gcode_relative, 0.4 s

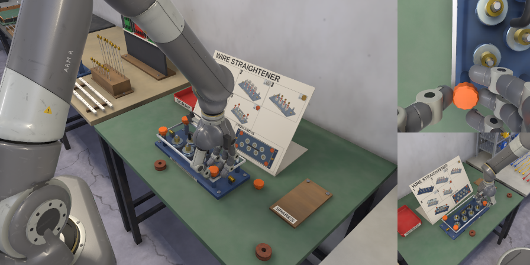R 501 157 91, 0 0 -100, 99 17 0, 26, tips 0 -24 176, 30 14 176, 0 26 179, -30 14 176. Base. Camera 161 -420 725, 37 71 -60, 87 -48 -4

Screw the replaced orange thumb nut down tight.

G91 G1 X0.4 Y-0.5 Z-0.1 A-0.1 B-0.1 C-49.2 S11.6
